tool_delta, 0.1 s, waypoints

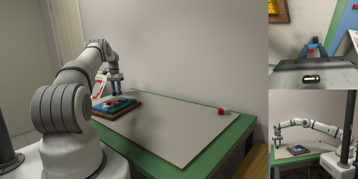R -149 322 1132, 0 100 0, -84 0 54, 37. Base. Camera 363, -2 27 96, 100 8 0

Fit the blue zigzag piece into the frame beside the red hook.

R501499476499500501490 B500500500
